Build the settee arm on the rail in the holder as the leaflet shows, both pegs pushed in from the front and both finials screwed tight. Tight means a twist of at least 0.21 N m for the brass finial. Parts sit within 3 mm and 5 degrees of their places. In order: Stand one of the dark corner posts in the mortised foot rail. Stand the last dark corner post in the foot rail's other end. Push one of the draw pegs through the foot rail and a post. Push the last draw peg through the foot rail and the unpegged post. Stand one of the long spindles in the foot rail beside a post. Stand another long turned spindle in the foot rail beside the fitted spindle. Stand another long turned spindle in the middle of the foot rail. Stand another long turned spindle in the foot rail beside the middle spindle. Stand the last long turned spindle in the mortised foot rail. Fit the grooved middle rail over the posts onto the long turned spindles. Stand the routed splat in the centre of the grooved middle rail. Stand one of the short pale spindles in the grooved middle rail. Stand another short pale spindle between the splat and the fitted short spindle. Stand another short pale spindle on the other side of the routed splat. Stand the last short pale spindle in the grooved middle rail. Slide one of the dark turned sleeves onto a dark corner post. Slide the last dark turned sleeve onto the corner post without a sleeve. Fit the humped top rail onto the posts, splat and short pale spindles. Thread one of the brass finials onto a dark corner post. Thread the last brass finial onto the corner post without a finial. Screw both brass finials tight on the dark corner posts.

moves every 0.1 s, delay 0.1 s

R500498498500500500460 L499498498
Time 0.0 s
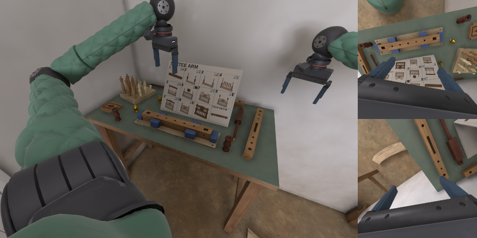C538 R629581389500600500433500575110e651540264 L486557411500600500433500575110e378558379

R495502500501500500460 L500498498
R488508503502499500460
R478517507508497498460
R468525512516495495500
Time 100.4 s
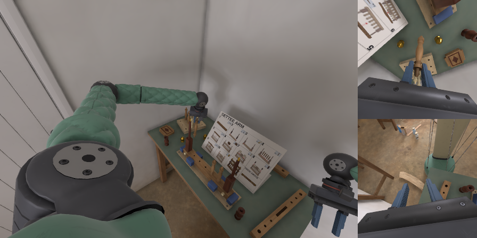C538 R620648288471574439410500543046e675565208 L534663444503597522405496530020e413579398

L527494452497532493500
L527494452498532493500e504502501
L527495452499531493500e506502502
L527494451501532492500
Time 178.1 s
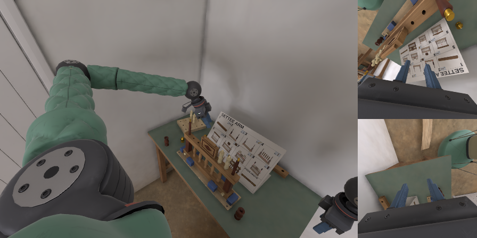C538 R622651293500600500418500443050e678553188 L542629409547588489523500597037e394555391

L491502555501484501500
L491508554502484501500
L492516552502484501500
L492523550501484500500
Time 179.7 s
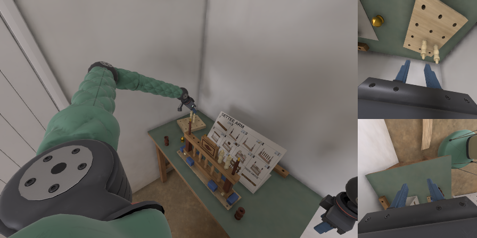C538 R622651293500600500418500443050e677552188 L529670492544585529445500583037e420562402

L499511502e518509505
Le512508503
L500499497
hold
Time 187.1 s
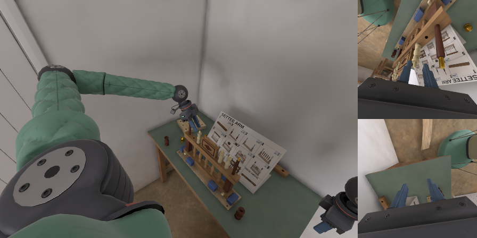C538 R622651294500600500418500443050e678553189 L527635402545585473550501587029e383557384

L530499542500479508509
L525504543501474509500
L518507543502472509500
L509511545502471507500
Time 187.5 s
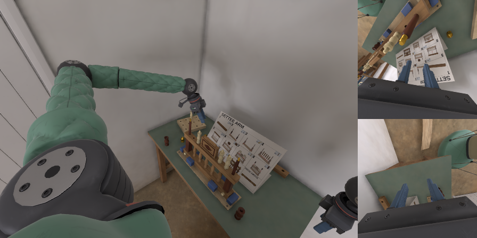C538 R622651293500600500418500443050e677553188 L538634419541590484524506597038e396555392

L501515546502471506500
L495519547503470505500
L492521547504471504500
L490522546504471503500
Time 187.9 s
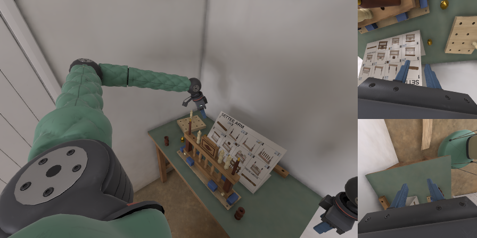C538 R622651293500600500418500443050e678553188 L540641439535594503482504598038e405555397

L490523546504471502500
L490522546504471501500
L489522546505471500500
L489521546506471498500
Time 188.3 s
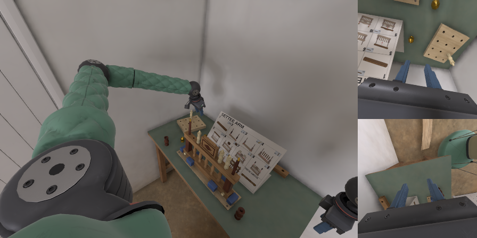C538 R622651293500600500418500443050e677553188 L536652461526594522440498580038e412558400

L489521546507472497500
L488521546507472496500
L489521546507472496500e540491513
L489520546508474495500e543491513
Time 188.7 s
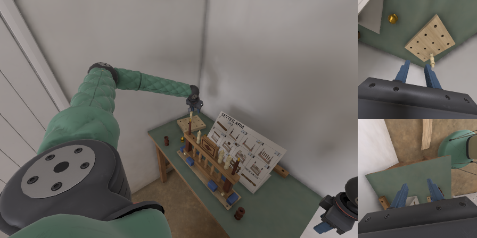C538 R622651293500600500418500443050e678553188 L532662481518590539413497549038e422560403

L490517547508476494500e540505511
L488521542506482496500e535517508
L491519535504489497500e532517506
L494516520503495498500e527513505
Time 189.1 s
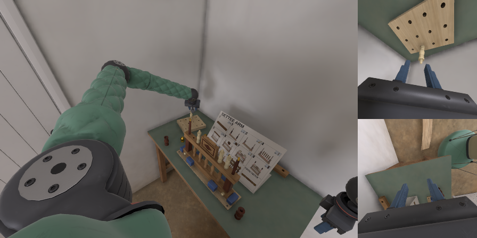C538 R621650293500600500418500443050e677552188 L528669498511586550403499523038e430560405

L496513507
L498507499
L499501498
hold
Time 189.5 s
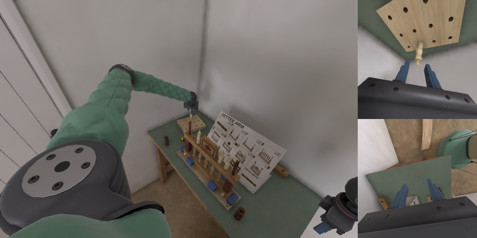C538 R621651293500600500418500443050e677553187 L527676504510585552402501518038e435564406

hold
hold
hold
L499498498
L498497498
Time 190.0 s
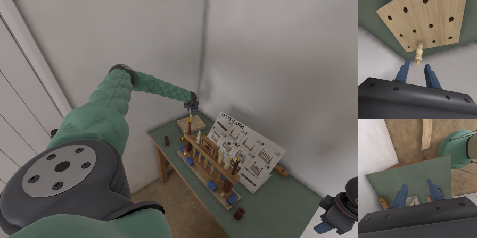C538 R621651293500600500418500443050e677553188 L527676504510585552402501519038e435564406

hold
hold
hold
L500504503
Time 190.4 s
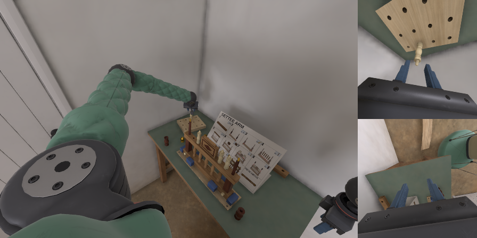C538 R621651293500600500418500443050e677553188 L526676504510585552402501519038e435564406

L500510508500499501500
L501516510
L502518511
L501515509
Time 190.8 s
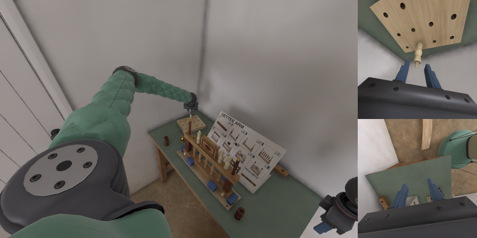C538 R621651293500600500418500443050e677553188 L527682508509585552402500518038e441568407

L501508506
L500502501
hold
hold
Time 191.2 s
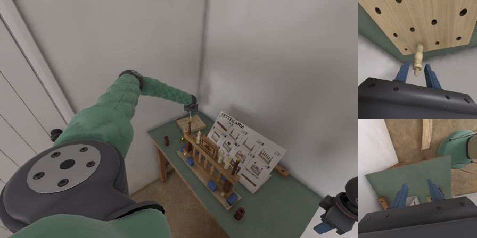C538 R621651293500600500418500443050e677553187 L527686510509585552402500518038e443570406

L500497499500500500462
hold
hold
hold
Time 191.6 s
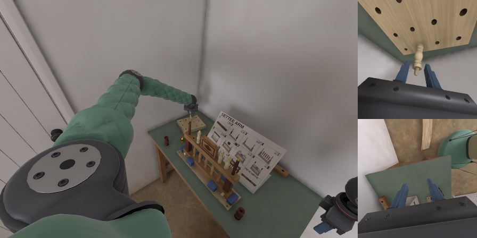C538 R621651293500600500418500443050e677553188 L527686511509585552402500518021e444570407

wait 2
L499497498
L499493498
L500487498
L500480497e505495501
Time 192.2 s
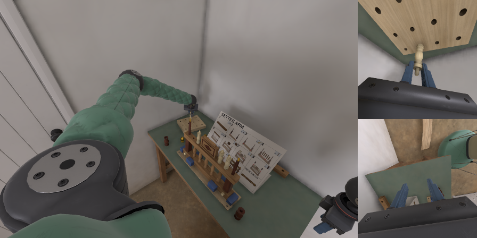C538 R621651293500600500418500443050e677553187 L527685510509585552402500518020e443570407

L501475494e504492502
L502471482e494488500
L504470469500499500500
L506470458500497500500
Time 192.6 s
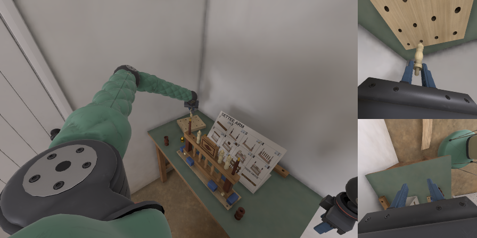C538 R621650293500600500418500443050e677552187 L528676507509585552402500518020e438564406

L508469451499496500500
L507471448499495500500e489488498
L507472449499495500500
L508472449500494501500
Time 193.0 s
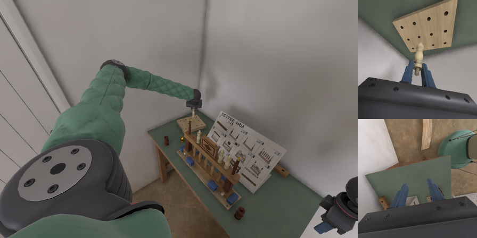C538 R621650293500600500418500443050e677552188 L530664489507585553401500513020e427558404

L508473449499494501500
L508471448499495500500
Re499502505 L507471448500495500500e499492500
L507472448500494500500e503493501
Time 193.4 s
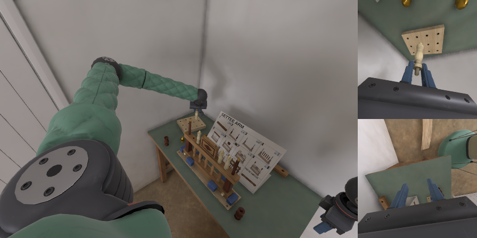C538 R621651293500600500418500443050e677553188 L533653468503585552400500505020e420555403

L507471449499494500500e504493501
L507471449499494501500e506493502
L507473449500495501500e510494503
L504473446500494500500e507494502
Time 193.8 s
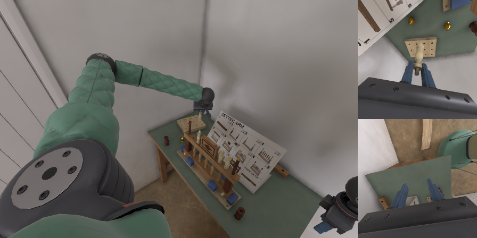C538 R622650293500600500418500443050e677552188 L536641448499585553400500497020e418551402

L497477447500494500500e505495502
Re501503505 L487483446500494501500e498499499
L478488448500494501500e492498498
L471496452500495500500
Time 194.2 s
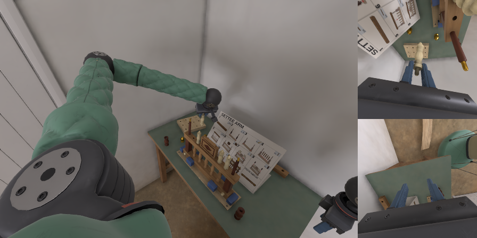C538 R621651294500600500418500443050e677552188 L535632426494585553401500489020e416550401

L470497457500496500500
L476506469
L486510480
L494511490
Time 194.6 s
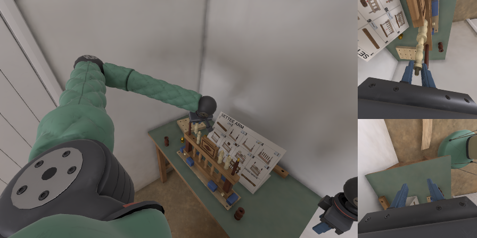C538 R622652294500600500418500443050e678553189 L523633409492585553401500484020e408553398

L499509496
hold
hold
hold
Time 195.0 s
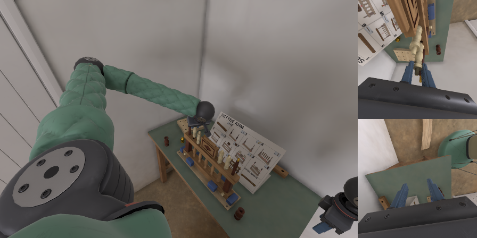C538 R622652294500600500418500443050e677553189 L522637407491585552401500484020e407554398

hold
L499502500
L498507501500500501500
L499510500
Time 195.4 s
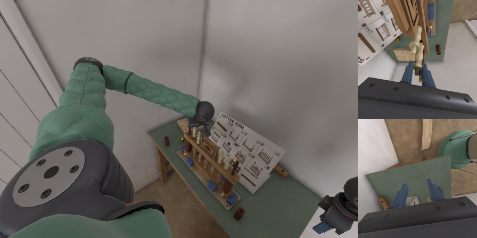C538 R622652294500600500418500443050e678553189 L522637407491585552401500483020e407554398

L500510499
L500510498
L499510498
hold
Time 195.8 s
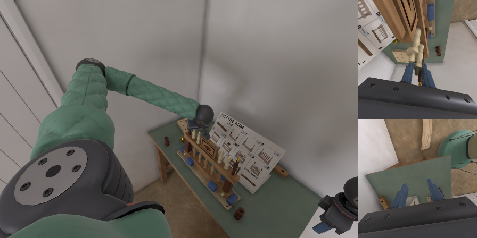C538 R622652293500600500418500443050e677553189 L522643408490585552401499483020e409556399

hold
hold
L500500499499500500510
L500500499499500500509
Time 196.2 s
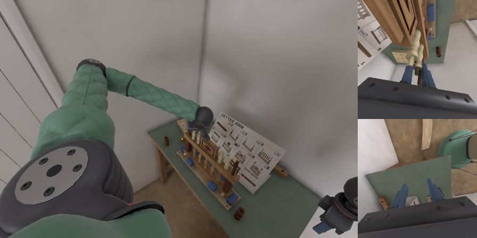C538 R622652294500600500418500443050e677553189 L522644408491585553401499484020e409556399

hold
hold
L500497498
L500492495
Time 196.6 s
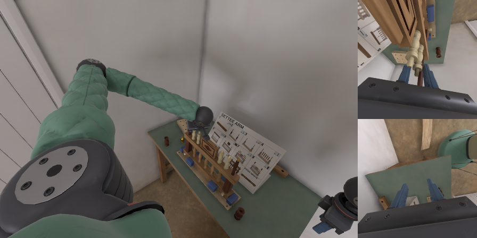C538 R622652294500600500418500443050e677553189 L522644408491585552401499484029e409556399

L501486491
L501480487
L498476483
L484478481500503500500e484496492
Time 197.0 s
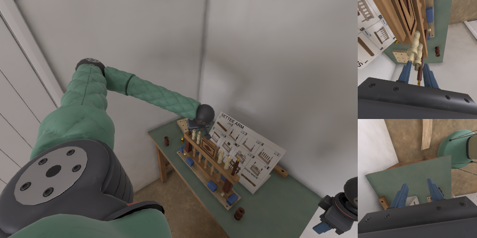C538 R622652293500600500418500443050e677553189 L522637403491585552401499484029e408555398

L468486481499507500500
L457499488497514500500
L455511498496521501518
L462522512496524500500
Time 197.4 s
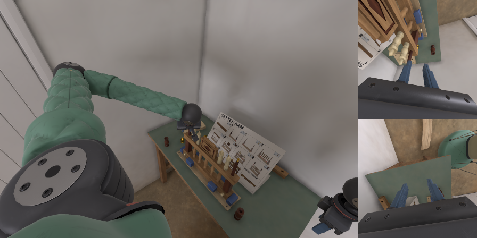C538 R621653294500600500418500443050e677553189 L508636399498586550400499498029e391557390

L470531523497524500500e456509466
L476534528498523500500e469509472
L477536529499523500500
L478534529500522499500
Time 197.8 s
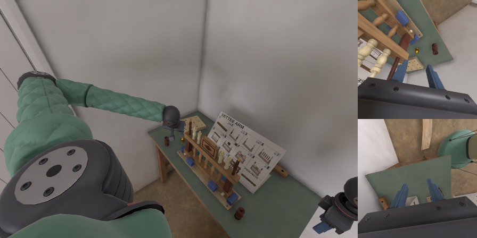C538 R622652294500600500418500443050e678553189 L497649409514589544406499533047e371560374

L476535528500522498500
L474534529501523498500
L474534529502523498500
L476534529503522497500
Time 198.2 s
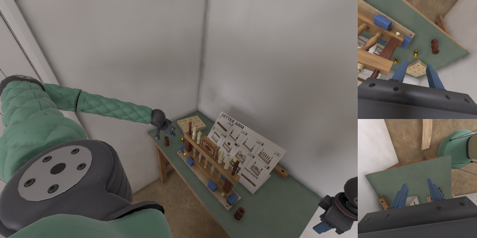C538 R622652294500600500418500443050e678553189 L485666423531588536424500565047e362560365

L477534529503521497500e505500505
L478532526503516498500e508501509
L480529523502511498500
L488522512501506499500
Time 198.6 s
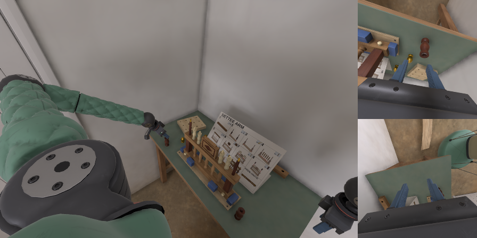C538 R622652294500600500418500443050e678553189 L476680435543585530442501581047e363560366

L494515504
L499507499
hold
hold
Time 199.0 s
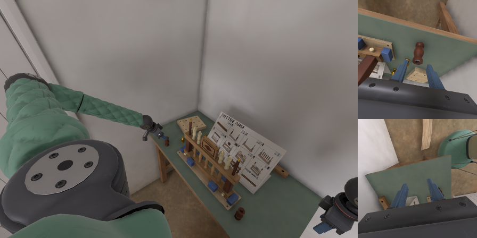C538 R622652293500600500418500443050e678553188 L475685436544585530443500582047e365560368

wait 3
L501498498
L501498498
hold
hold
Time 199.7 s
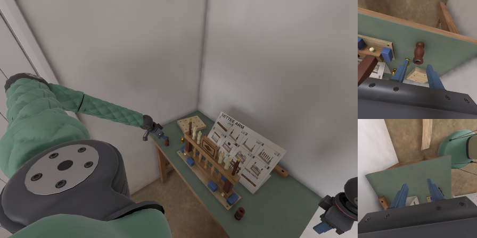C538 R622652294500600500418500443050e678553189 L475685436544585530443500582047e365560369

L503503501
L506509504501500500500
L509514505
L509516505
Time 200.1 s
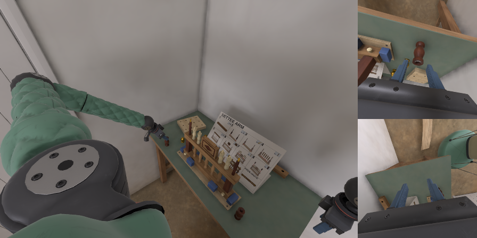C538 R622652294500600500418500443050e678553189 L477688438544585530443500582047e368560371

L507513504
L505508502500500500460
L502503500500500500460
L501499498500500500460
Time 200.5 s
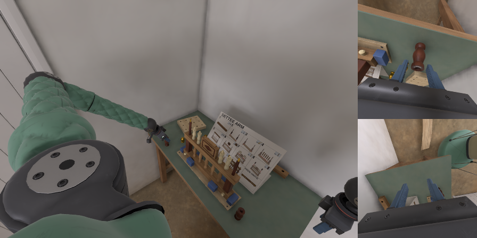C538 R622652293500600500418500443050e678553188 L479694439544585530443500582047e373561376

L500498498500500500460
hold
hold
hold
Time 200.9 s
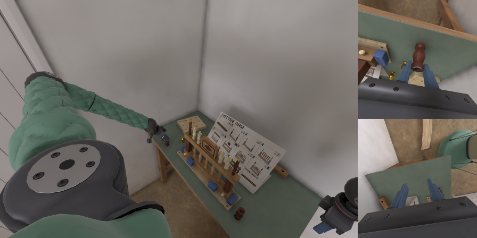C538 R622652294500600500418500443050e678553189 L480694440544585530443500582030e374561377

L500494498
L500488498
L500481498
L502476498
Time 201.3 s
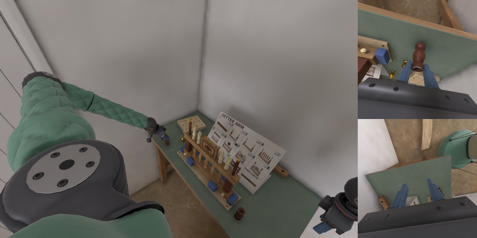C538 R622652293500600500418500443050e678553188 L480690439544585530443500582030e372561374

L507468494500497501500
L514460490498492501500
L519455487496484503500
L521454486494477503500
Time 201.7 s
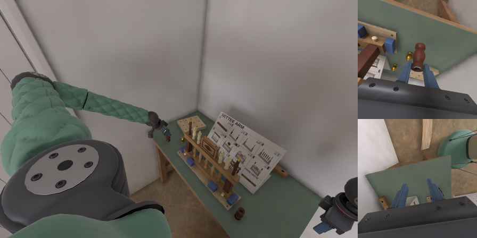C538 R622652293500600500418500443050e678553188 L483677437540586532437501577030e368560371

L522453486494473504500
L522453486495471504500
L522454486497470503500
L521453485498470503500
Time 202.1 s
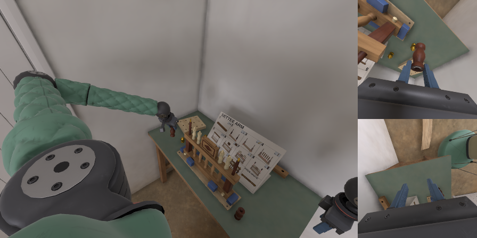C538 R622652294500600500418500443050e678553189 L493656431519591538409502542030e371559374

L521452485499470503500
L521454485500470503500
L521453485502469502500
L521452485503470502500
